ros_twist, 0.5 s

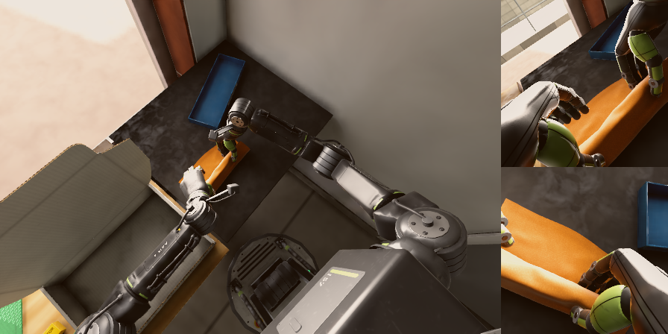R 517 -139 36, -53 16 -83, 85 15 -51, 20, tips 15 30 124, 21 64 125, 4 65 126, -13 65 122, -28 63 109. L 486 -13 73, 7 -26 -96, -99 13 -11, 57, tips 15 -11 125, 21 -83 126, 4 -83 125, -13 -84 121, -27 -86 109. Base. Camera 257 48 835, 22 -26 -94, -66 -75 5

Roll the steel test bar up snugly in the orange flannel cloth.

right_twist: {linear: {x: 0.032, y: -0.003, z: 0.009}, angular: {x: 0.02, y: -0.17, z: 0.01}}
right_gripper: {position: 0.038}
right_thumb: {thumb_x: 0.000, thumb_y: -0.023, thumb_z: 0.003}
right_index: {index_x: 0.000, index_y: 0.017, index_z: 0.001}
right_middle: {middle_x: 0.000, middle_y: 0.014, middle_z: 0.002}
right_ring: {ring_x: 0.000, ring_y: 0.012, ring_z: 0.000}
right_little: {little_x: 0.001, little_y: 0.014, little_z: 0.000}
left_twist: {linear: {x: 0.000, y: 0.000, z: 0.000}, angular: {x: 0.00, y: 0.00, z: 0.00}}
left_gripper: {position: 0.057}
left_thumb: {thumb_x: 0.000, thumb_y: 0.000, thumb_z: 0.000}
left_index: {index_x: 0.000, index_y: 0.000, index_z: 0.000}
left_middle: {middle_x: 0.000, middle_y: 0.000, middle_z: 0.000}
left_ring: {ring_x: 0.000, ring_y: 0.000, ring_z: 0.000}
left_little: {little_x: 0.000, little_y: 0.000, little_z: 0.000}
cmd_vel: {linear: {x: 0.000, y: 0.000}, angular: {z: 0.000}}
